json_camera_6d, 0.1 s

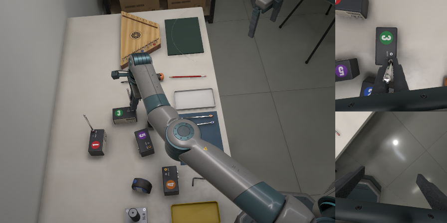R 401 -361 1253, 4 51 86, 77 -57 30, 128. L -144 -26 1244, -19 56 81, -29 -82 50, 9. Camera 1126, -4 -51 -86
{"right": {"position": [0.401, -0.361, 1.253], "rotation": [-0.640, -0.648, 0.413, 0.767, -0.568, 0.297], "gripper": 0.128}, "left": {"position": [-0.144, -0.026, 1.244], "rotation": [-0.939, 0.140, -0.313, -0.288, -0.818, 0.497], "gripper": 0.009}}

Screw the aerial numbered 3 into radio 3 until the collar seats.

{"right": {"position": [0.401, -0.361, 1.253], "rotation": [-0.640, -0.648, 0.412, 0.767, -0.569, 0.296], "gripper": 0.128}, "left": {"position": [-0.144, -0.019, 1.246], "rotation": [-0.958, -0.279, -0.058, 0.218, -0.847, 0.485], "gripper": 0.000}}
